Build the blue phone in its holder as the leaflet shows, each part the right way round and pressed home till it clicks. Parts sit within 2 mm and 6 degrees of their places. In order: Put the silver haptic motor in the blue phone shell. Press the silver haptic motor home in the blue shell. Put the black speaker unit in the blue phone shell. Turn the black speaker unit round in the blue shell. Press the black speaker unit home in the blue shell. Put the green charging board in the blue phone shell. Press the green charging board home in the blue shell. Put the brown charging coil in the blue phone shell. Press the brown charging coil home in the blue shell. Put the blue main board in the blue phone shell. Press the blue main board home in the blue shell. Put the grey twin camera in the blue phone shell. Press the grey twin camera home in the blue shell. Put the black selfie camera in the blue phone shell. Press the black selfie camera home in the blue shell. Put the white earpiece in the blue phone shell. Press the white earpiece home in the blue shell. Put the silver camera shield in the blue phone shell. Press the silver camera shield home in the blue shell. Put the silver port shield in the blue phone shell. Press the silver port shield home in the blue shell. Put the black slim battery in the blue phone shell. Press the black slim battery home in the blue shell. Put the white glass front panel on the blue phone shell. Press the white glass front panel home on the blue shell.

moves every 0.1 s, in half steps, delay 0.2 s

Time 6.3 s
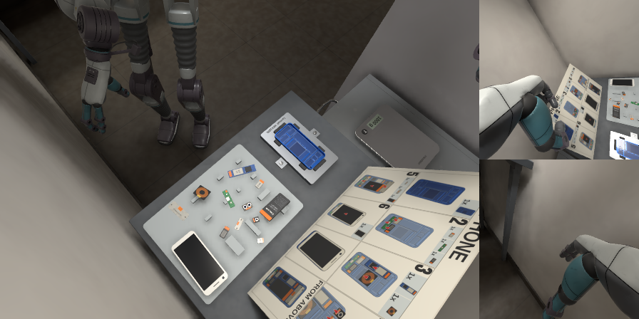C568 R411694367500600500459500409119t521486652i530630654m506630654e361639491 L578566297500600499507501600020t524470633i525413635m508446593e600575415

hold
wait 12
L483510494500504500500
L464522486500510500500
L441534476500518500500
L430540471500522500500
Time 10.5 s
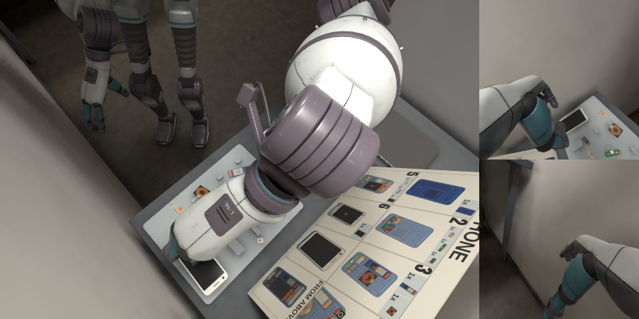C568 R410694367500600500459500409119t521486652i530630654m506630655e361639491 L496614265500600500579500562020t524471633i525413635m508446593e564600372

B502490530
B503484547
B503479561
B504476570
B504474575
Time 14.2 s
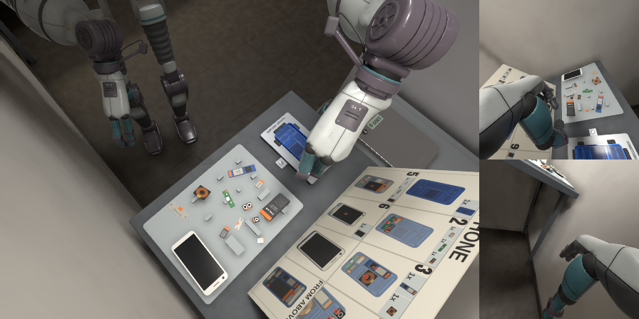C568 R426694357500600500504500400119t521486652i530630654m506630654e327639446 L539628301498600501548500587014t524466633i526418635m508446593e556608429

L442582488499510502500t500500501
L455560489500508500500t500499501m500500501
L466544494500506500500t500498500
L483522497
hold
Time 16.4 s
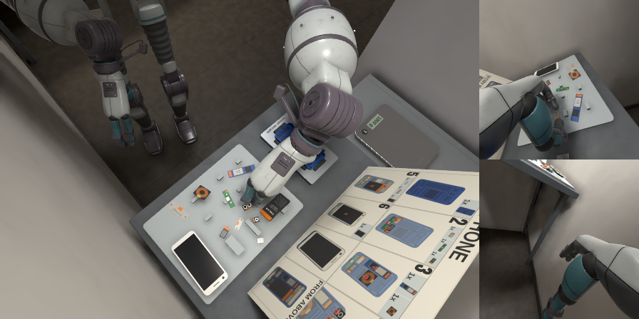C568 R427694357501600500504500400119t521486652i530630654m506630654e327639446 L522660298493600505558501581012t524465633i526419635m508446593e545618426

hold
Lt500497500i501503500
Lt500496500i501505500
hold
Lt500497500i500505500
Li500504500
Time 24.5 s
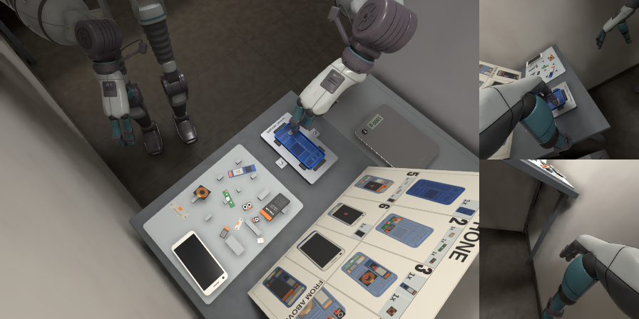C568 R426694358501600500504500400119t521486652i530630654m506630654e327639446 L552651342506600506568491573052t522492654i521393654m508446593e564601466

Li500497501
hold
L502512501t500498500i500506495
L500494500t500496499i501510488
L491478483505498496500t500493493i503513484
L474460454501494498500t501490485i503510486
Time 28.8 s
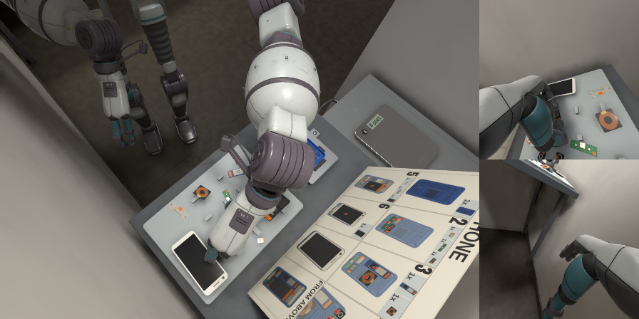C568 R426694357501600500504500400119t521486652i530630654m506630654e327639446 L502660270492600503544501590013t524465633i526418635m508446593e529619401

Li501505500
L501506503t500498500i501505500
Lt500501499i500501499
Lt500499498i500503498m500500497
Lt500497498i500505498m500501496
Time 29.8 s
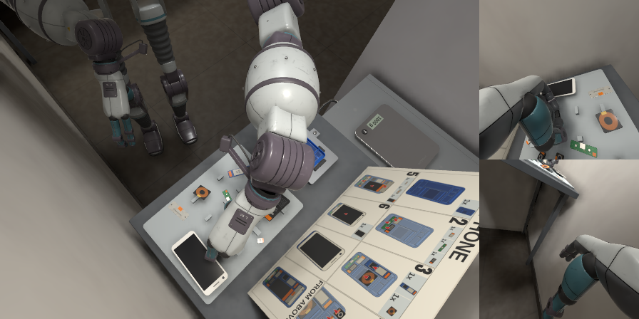C568 R426694357501600500504500400119t521486652i530630654m506630654e327639446 L501660269492600503544501590008t524463633i526422635m508446587e528619401

hold
L501504503m500500496
L501500503
L501494503
L501480503501498498500m500498498
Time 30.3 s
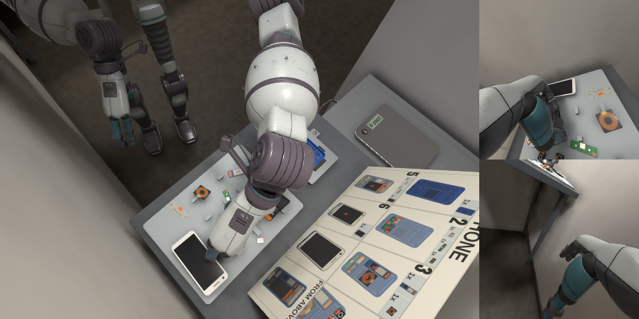C568 R426694357501600500504500400119t521486652i530630654m506630654e327639446 L502660270492600503544501590008t524463633i526422635m508446581e529619402

L502466504500492500500
L511464516500476500500
L520474533502456501500
L527486544502442501500
L527492549500436500500e484544565
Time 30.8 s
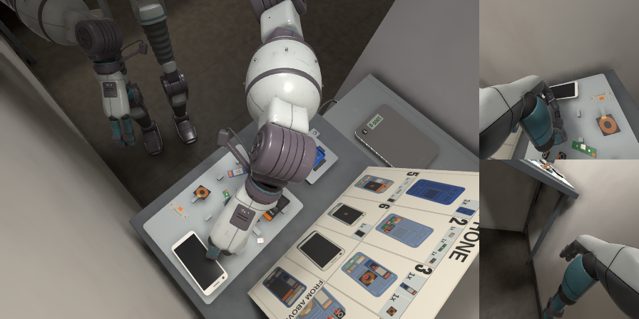C568 R426694357501600500504500400119t521486652i530630654m506630654e327639446 L503654272492600502534501594009t524463633i526422635m508444579e530620406

L529500550501432498500e472548562
L529502550501430498500
L530500548501432498500
L529500550502432497500
L527502549502432497500
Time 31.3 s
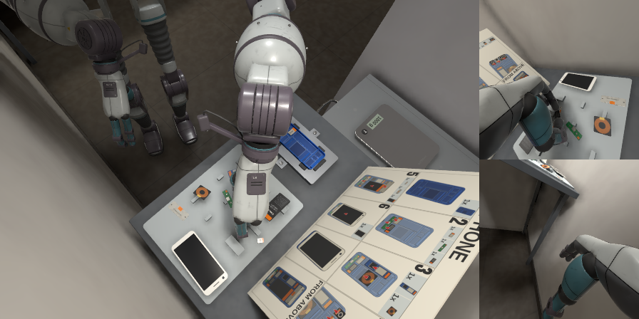C568 R426694357501600500504500400119t521486652i530630654m506630655e327639446 L510652284490600498478500598009t524463633i526422635m508444579e524631421

L527502549502432497500
L527502549502432497500
L530500548502430497500
L527502549502430497500
L527502549504432498500
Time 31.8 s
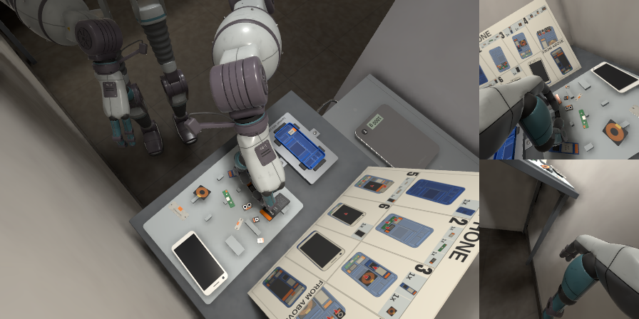C568 R427694357501600500504500400119t521486652i530630654m506630654e327639446 L518652296493599493428500569009t524463633i526422635m508444579e511639427

L527502549504432498500
L528500547504432498500e456510481
L527502549504432498500e458506477
L528502547504432498500e458504473
L525502543504434498500e459502471
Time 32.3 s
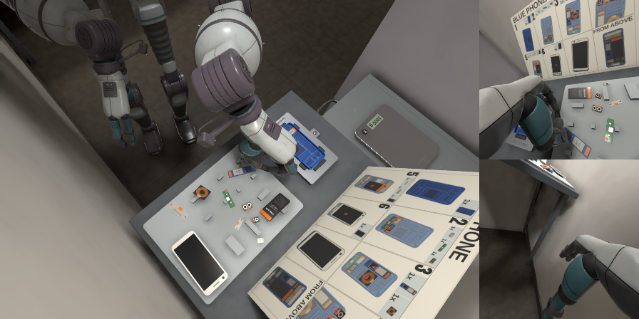C568 R426694357501600500504500400119t521486652i530630654m506630655e327639446 L526652308498599490401500517009t524463633i526422635m508444579e499643425

L523502539504440498500e442502465
L524498538503442499500e396504452
L523500539503440499500e359500439
L520502540503438499500e362488431
L520502537504442498500e385476431
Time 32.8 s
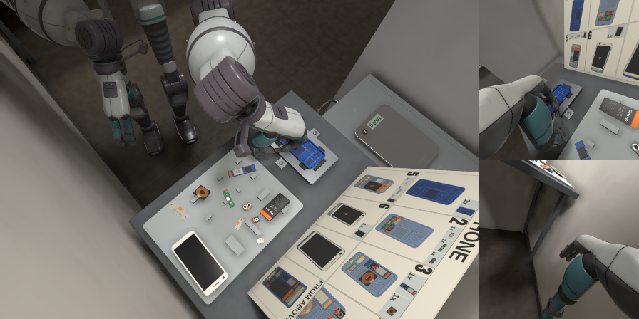C568 R427694357500600500504500400119t521486652i530630654m506630655e327639446 L533652319503599490407499463009t524463633i526422635m508444579e478644416

L518502532504452498500e415474440
L511506521505468499500e449482460
L504504509e481492482
hold
hold
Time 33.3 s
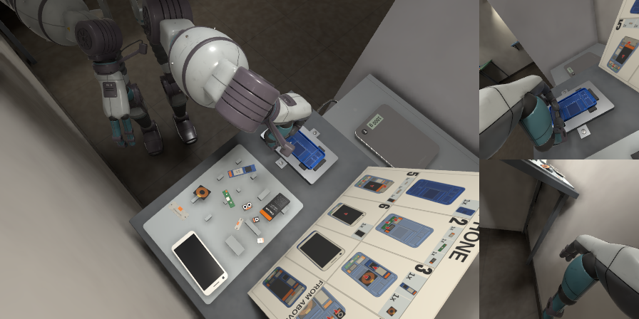C568 R426694357500600500504500400119t521486652i530630654m506630655e327639446 L537653327505600493429499430009t524463633i526422635m508444579e459640404

hold
L500502500501500498500
L502502501501498498500
hold
L500500500
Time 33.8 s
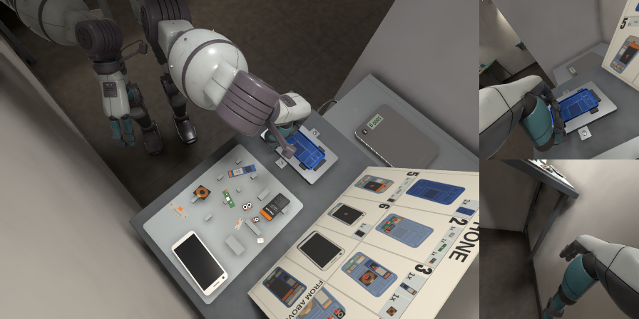C568 R427694357501600500504500400119t521486652i530630654m506630654e327639446 L537653327507600494429501430009t524463633i526422635m508444579e459640404

hold
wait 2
Lt500497500i500503499
Lt500501500i500501500
Li500499500
hold
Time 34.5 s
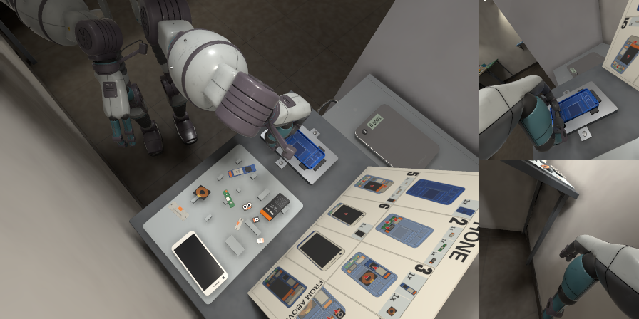C568 R427694357501600500504500400119t521486652i530630654m506630654e327639446 L537653327507600495429501429009t524463633i526422635m508444579e459640404

Lt500501500i500497500m500500501
Lt500505500i499494500m500501506
Lt500509502i499491500m500500507
Lt500511502i499490500m500500507
Lt499510505i498490503m500500507
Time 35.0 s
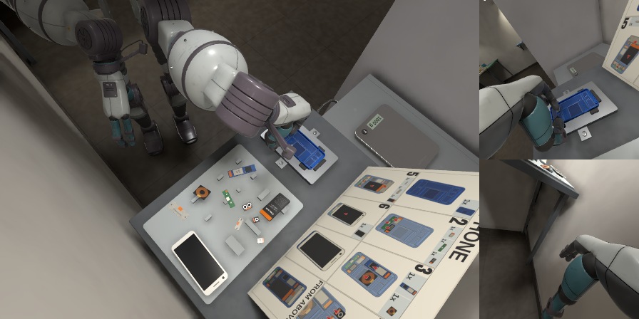C568 R427694357501600500504500400119t521486652i530630654m506630654e327639446 L537653327507600495429501429015t524467633i526418635m508445582e459640404

Lt497510510i498491508m500501506
Lt496510513i497491512m500501505
Lt499509513i498491515
Lt502510509i499494510
Li500495505
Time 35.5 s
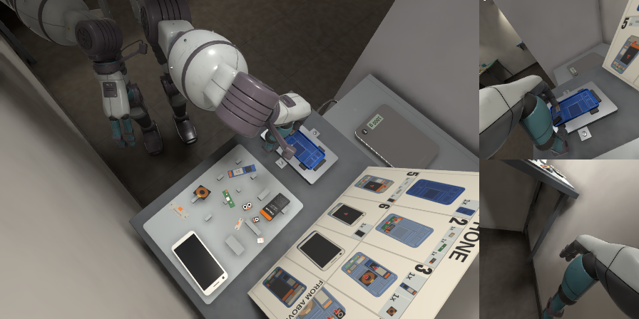C568 R426694357501600500504500400119t521486652i530630654m506630654e327639446 L537653327507600495429501429040t521484647i522401647m508446592e459640404

L502504501499500502500i500490502
Li500489501
Li499488500
Lt498500500i499487500
Li499486499
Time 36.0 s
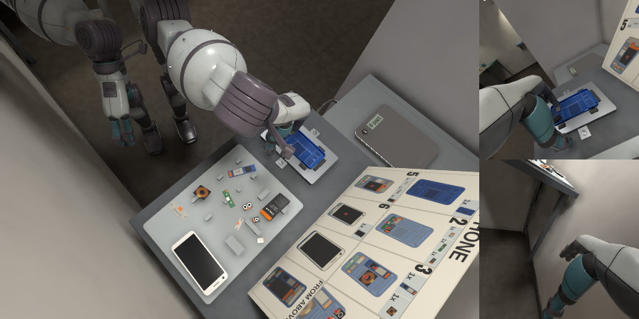C568 R426694357501600500504500400119t521486652i530630654m506630654e327639446 L537652327507600494429501429050t523492653i522398655m508446593e459639403

Li500485499
Li500485498
Li500484498
Li499483498
Li499484498
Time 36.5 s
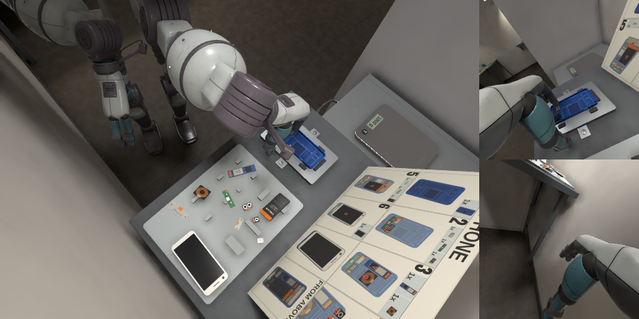C568 R426694357501600500504500400119t521486652i530630654m506630654e327639446 L537652327507600494429501429050t521492653i522396655m508446593e459639403

Li499483498
Li499482498
hold
Li499482497
Li499481497
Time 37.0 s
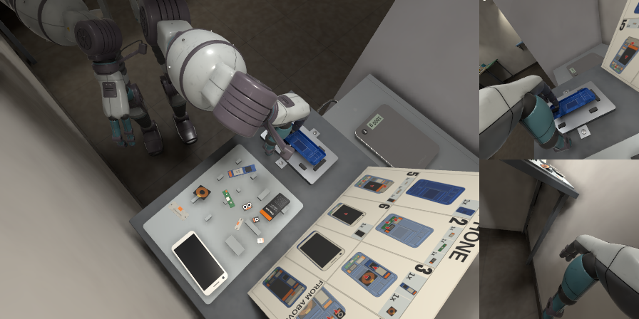C568 R426694357501600500504500400119t521486652i530630654m506630654e327639446 L536652327507600494429501430051t521492653i522395655m508446593e459639403

hold
Li499481497
Li498480497
hold
hold
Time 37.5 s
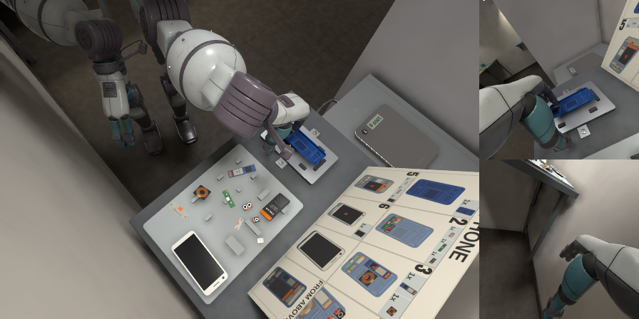C568 R426694357501600500504500400119t521486652i530630654m506630654e327639446 L536652327507600494429501430052t521492653i522393654m508446593e459639403

Li499480498
hold
Li499480497
hold
hold
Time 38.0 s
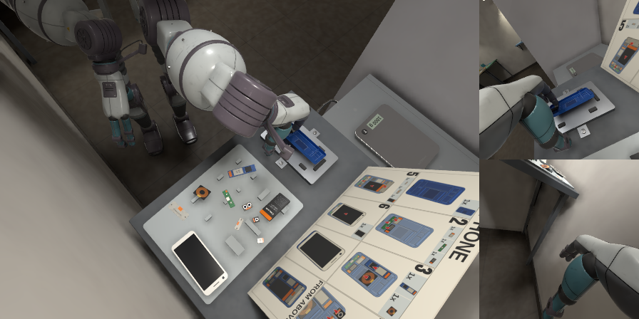C568 R426694357501600500504500400119t521486652i530630654m506630654e327639446 L536652326507600494429501430052t521492653i521393655m508446593e459639403

Li499479497
hold
hold
Li499479496
hold
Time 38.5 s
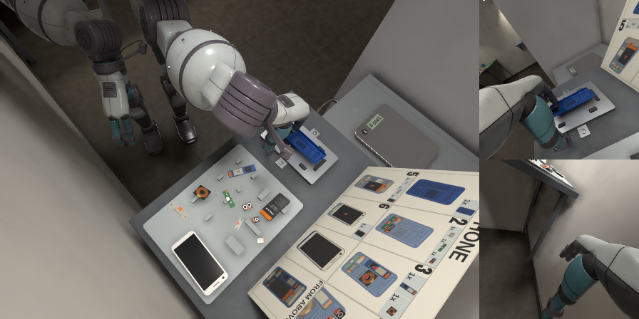C568 R426694357501600500504500400119t521486652i530630654m506630654e327639446 L536652326507600494429501430052t521492653i522393655m508446593e459639403

hold
hold
Li498478497
hold
hold
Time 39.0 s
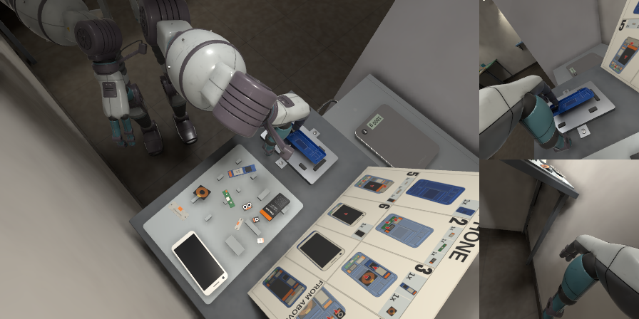C568 R426694357501600500504500400119t521486652i530630654m506630655e327639446 L536652326507600494429501430052t521492653i522393654m508446593e459639403

hold
Li499478496
hold
hold
Li499478495
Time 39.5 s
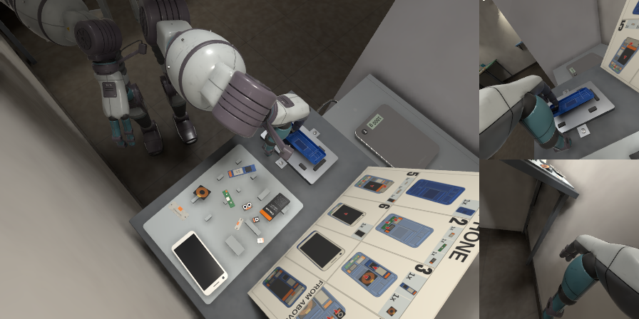C568 R426694357501600500504500400119t521486652i530630654m506630655e327639446 L536652326507600494429501430053t521492653i521392655m508446593e459639403

hold
hold
hold
hold
Li500503501
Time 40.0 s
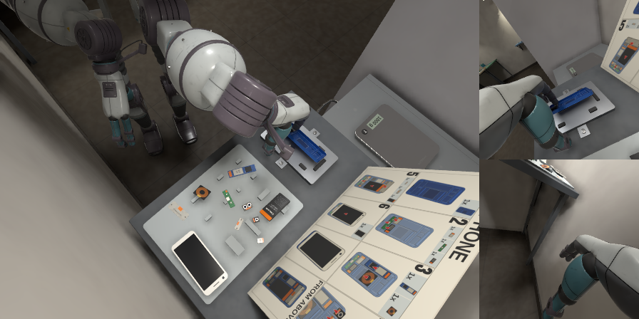C568 R426694357501600500504500400119t521486652i530630654m506630654e327639446 L537652327507600494429501429060t521492653i521378652m508446593e459639404

Li501517504
Li501518504
hold
hold
Li500503500
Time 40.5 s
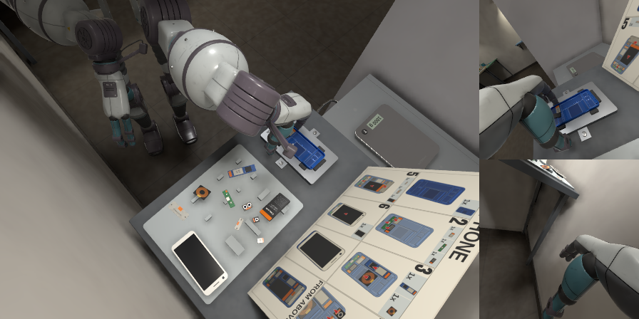C568 R426694357501600500504500400119t521486652i530630654m506630655e327639446 L537653327506600494429500429054t521492653i521389655m508446593e459639404

Li500503500
Li500503500
Li500504500
R497516498500504500500
R492536493500508500500
R488560488500512500500
R486574485500516500500e516504505 Li500505500
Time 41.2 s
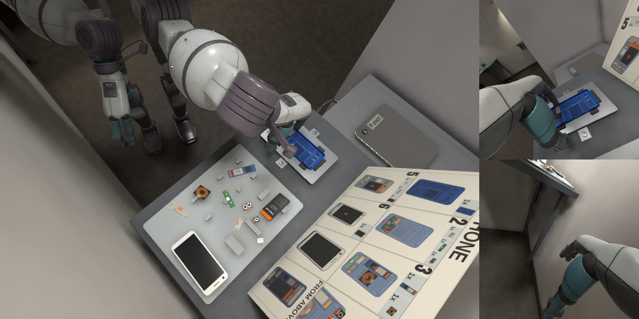C568 R426696357501600500502500400119t521486652i530630654m506630654e328639447 L537652327507600494429501429053t521492654i521390655m508446593e459639404

R484582484500518500500 Li501504500
R481584482500518500500 Li501504500
R481584484500518500500e510510483
R484580484500516500500e499512462
R484570484500514500500e503510467 Li500502500
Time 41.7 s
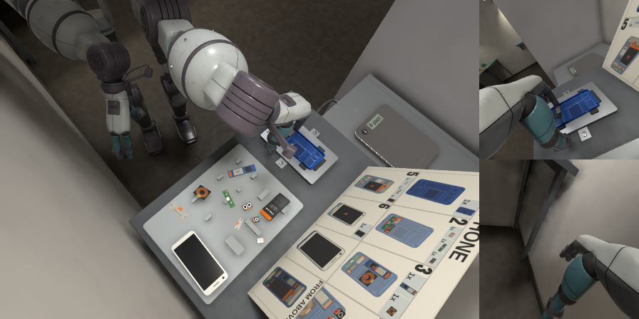C568 R422715353500600500488501401119t521486652i530630654m506630654e333641447 L537652327507600494429501429052t521492654i521393654m508446593e459639404

R489556487500512500500e514508488
R494534494500508500500e513504498
R498516499 Li500501501
hold
hold
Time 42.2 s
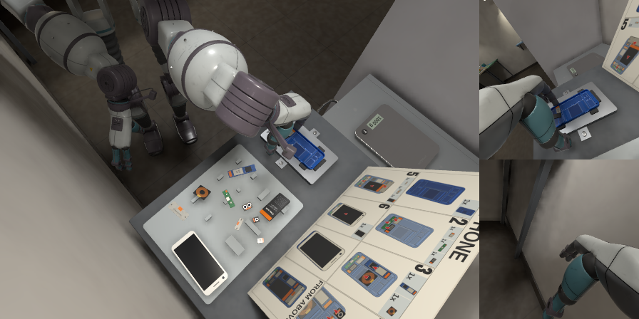C568 R419729350500600500478501402119t521486652i530630654m506630655e334643442 L537652327507600495429501429052t521492654i522393654m508446593e459639404

hold
Li500500499
L502500501t500499500i500498500
L500492500t500496499i500498500e491496492
L500478500t501493495e487492487
